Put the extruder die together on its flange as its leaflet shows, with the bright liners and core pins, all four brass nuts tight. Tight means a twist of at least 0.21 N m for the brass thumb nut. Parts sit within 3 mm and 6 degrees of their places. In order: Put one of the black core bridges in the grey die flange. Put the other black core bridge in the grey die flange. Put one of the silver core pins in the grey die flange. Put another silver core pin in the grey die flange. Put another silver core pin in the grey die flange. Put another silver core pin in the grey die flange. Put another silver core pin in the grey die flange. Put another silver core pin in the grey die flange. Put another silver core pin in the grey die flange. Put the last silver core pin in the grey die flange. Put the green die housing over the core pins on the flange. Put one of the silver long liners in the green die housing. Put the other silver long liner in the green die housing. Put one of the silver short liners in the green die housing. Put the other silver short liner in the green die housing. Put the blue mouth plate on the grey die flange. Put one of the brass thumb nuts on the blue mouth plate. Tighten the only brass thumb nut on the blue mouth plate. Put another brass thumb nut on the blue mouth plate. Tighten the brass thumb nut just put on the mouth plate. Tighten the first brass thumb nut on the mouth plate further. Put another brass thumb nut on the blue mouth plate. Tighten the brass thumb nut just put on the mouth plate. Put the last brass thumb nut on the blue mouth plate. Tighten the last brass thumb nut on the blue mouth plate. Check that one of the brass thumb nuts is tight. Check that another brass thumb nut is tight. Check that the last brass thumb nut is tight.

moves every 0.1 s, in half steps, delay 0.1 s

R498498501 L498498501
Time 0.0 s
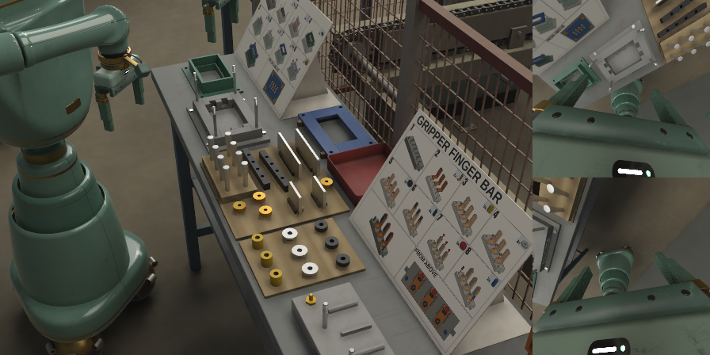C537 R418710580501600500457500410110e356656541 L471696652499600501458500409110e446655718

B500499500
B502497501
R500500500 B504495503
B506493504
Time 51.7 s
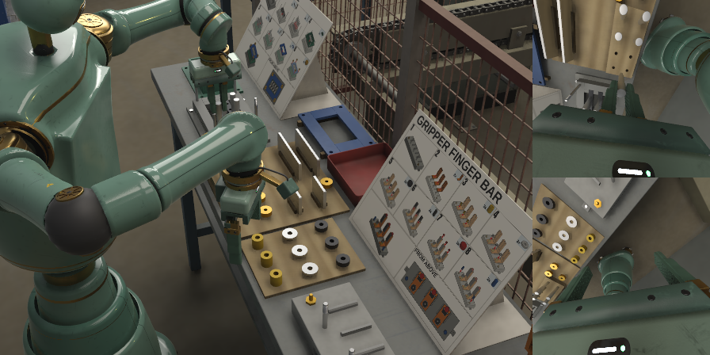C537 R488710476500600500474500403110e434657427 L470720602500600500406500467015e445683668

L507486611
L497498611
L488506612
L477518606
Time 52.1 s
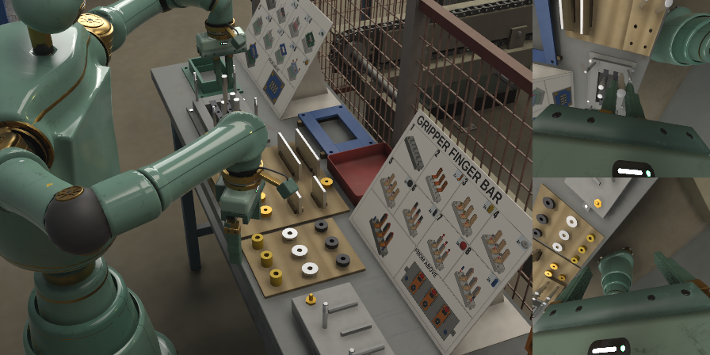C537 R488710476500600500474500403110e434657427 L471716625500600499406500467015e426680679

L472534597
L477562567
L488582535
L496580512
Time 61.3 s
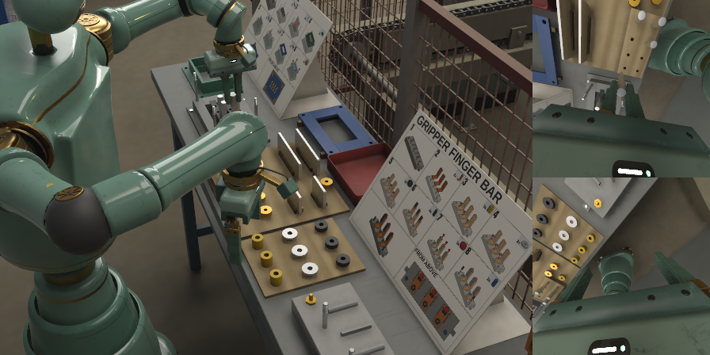C537 R488710476500600500474500403110e434657427 L477717606500600499406500467015e446679667

L487492615
L485498615
L487504615
L487510615
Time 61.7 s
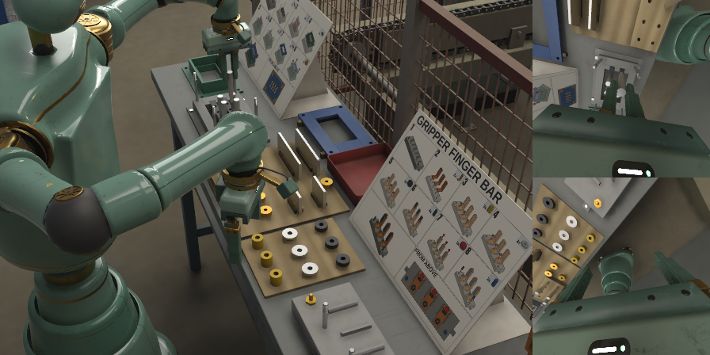C537 R488710476500600500474500403110e434657427 L474716630500600499406500467015e426677679

L487518613
L487530604
L491560576
L495584543
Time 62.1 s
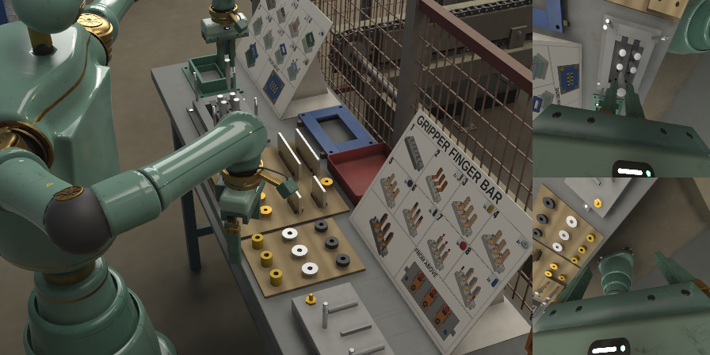C537 R488710476500600500474500403110e434657427 L471721653500600500406499467015e408676684

L498582518
L500560504499500498500
L499534498
L499512498
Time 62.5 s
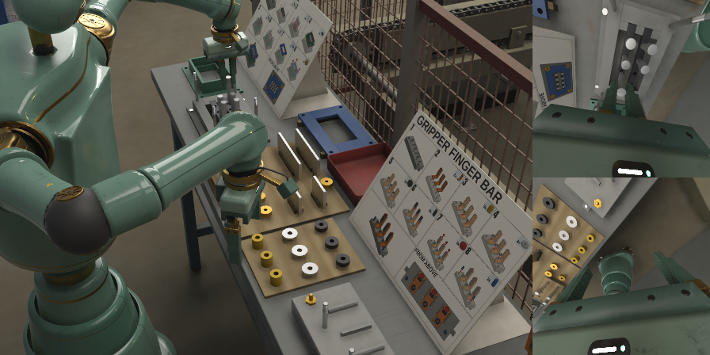C537 R488710476500600500474500403110e434657427 L471737656499600500406499467015e404676684

L499502498
hold
hold
L500500500
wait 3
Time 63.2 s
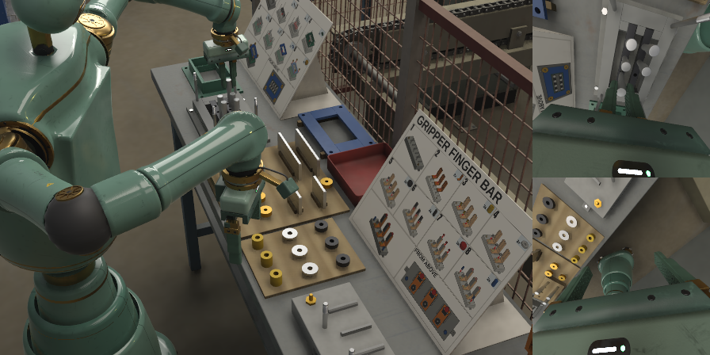C537 R488710476500600500474500403110e434657427 L471738656500600500406500467015e404676684

L497500499
L497502499
L500504500
L500508500
L500510500
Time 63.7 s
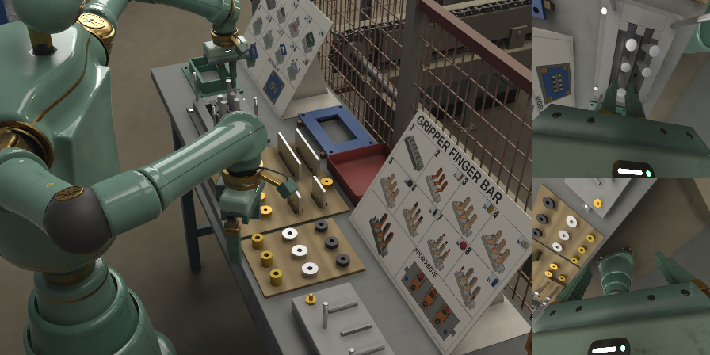C537 R488710476500600500474500403110e434657427 L471739656500600500406500467015e404676684

L500510500
L498510501
L497510499
L499510498
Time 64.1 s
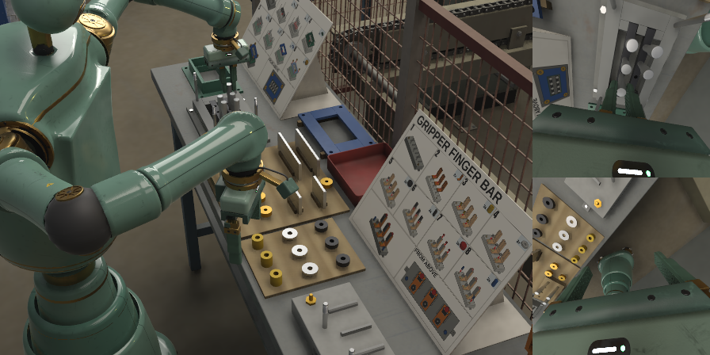C537 R488710476500600500474500403110e434657427 L471741656500600500406500467015e404676684

L500510500
L500510500
L498508501
L498504501
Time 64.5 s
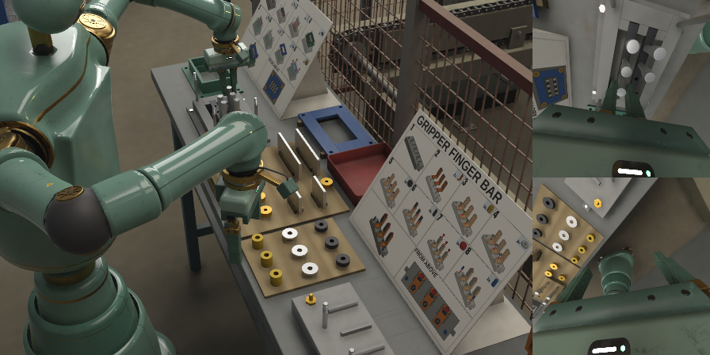C537 R488710476500600500474500403110e434657427 L471743656500600500406500467015e405676684

hold
hold
L500502500500500500515
L500502500500500500506
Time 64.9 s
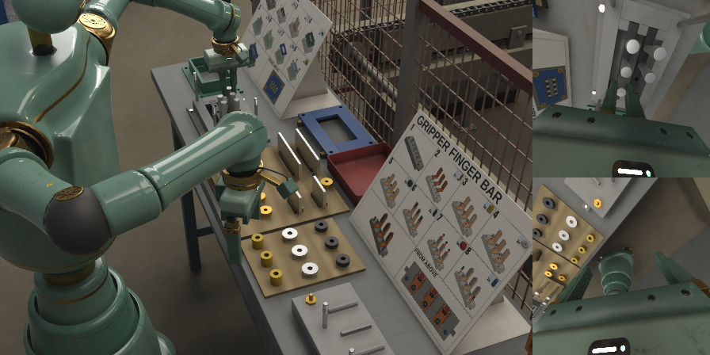C537 R488710476500600500474500403110e434657427 L471744656500600500406500467020e405676684

hold
hold
L498492501
L498476501
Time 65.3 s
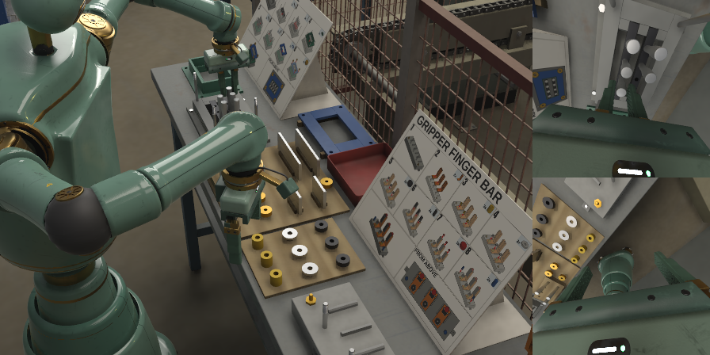C537 R488710476500600500474500403110e434657427 L471744656500600500406500467021e405676684

L503462490
L507454463
L515456434500500500509
L517474414
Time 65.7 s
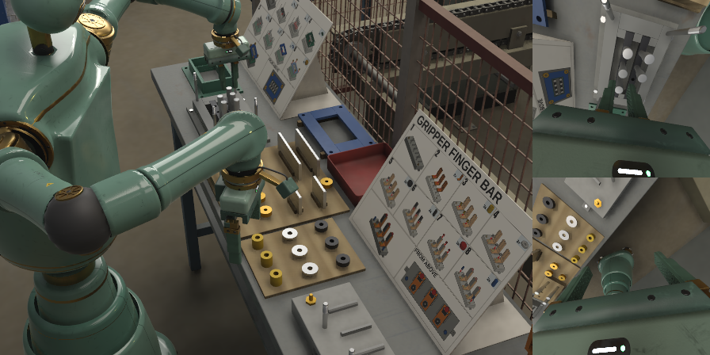C537 R488710476500600500474500403110e434657427 L472736651500600499406500467021e406676684

L517492401
L513500396
L508500396
L501498394
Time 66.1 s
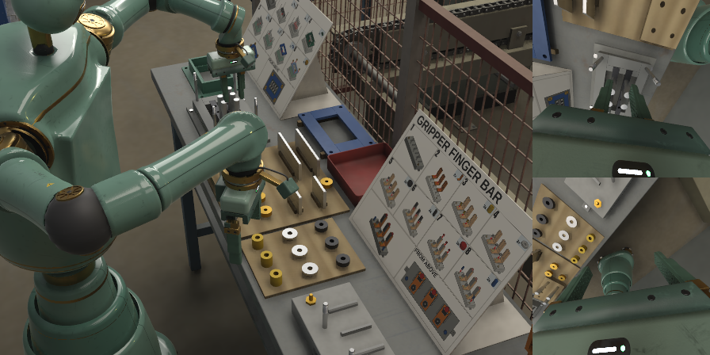C537 R488710476500600500474500403110e434657427 L476734630500600500406500467030e421681681

L497498396e583510459
L493500395
L489500395
L481498398
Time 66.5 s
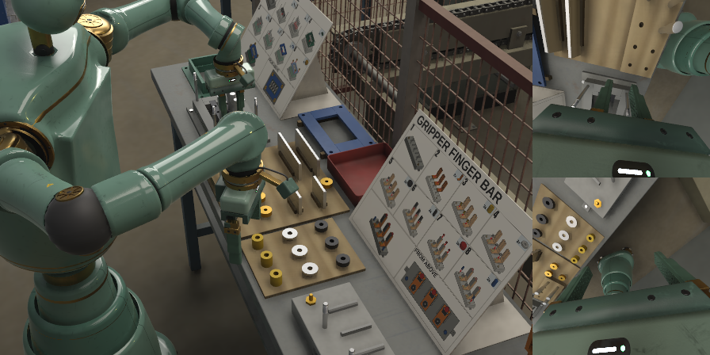C537 R488710476500600500474500403110e434657427 L475734608500600500406500467030e438684673

L477498397
L474502401
L475508415501500502500
L480518443
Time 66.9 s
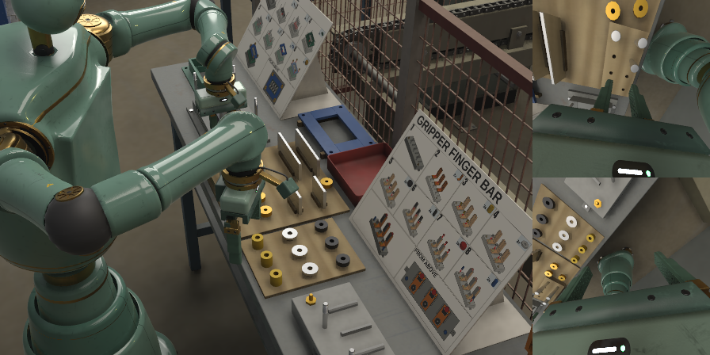C537 R488710476500600500474500403110e434657427 L471735586500600500406500467030e455684659

L489522472
L494518491
L499508498
hold
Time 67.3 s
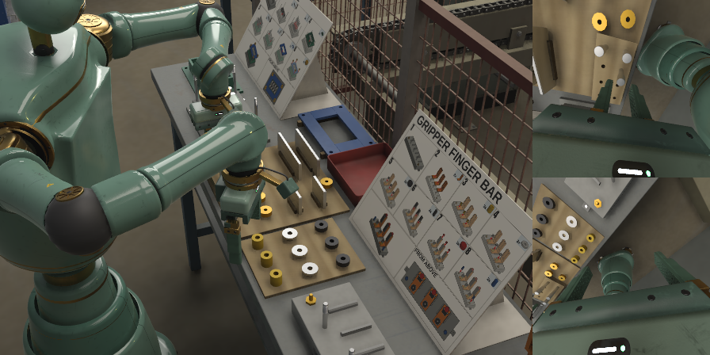C537 R488710476500600500474500403110e434657427 L469739581500600501406500467030e460686652

hold
hold
hold
L500520500
L502538499
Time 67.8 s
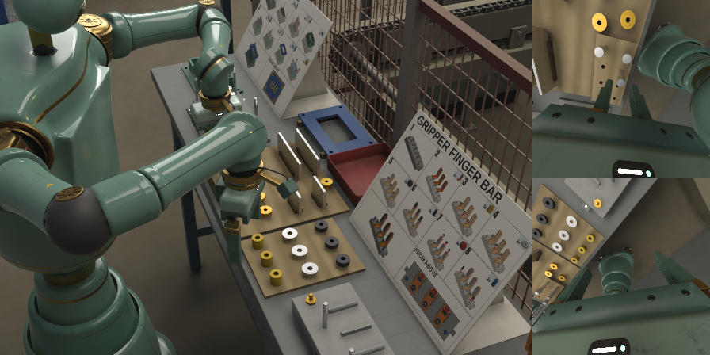C537 R488710476500600500474500403110e434657427 L469739581500600500406500467030e460687652

L502540499
L500530500
L497516499
L498504501499500498500
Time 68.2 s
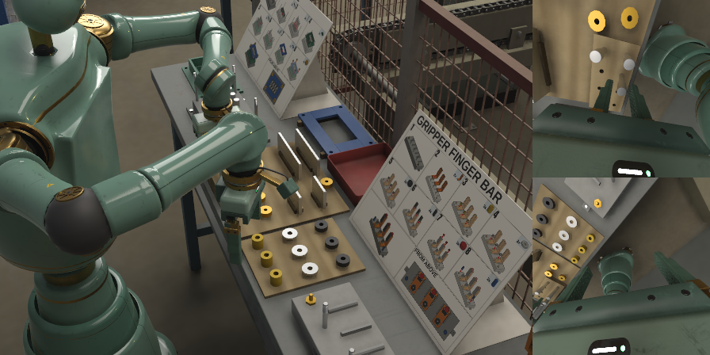C537 R488710476500600500474500403110e434657427 L470746580500600500406500467030e459692652

hold
L500500500500500500470
hold
hold
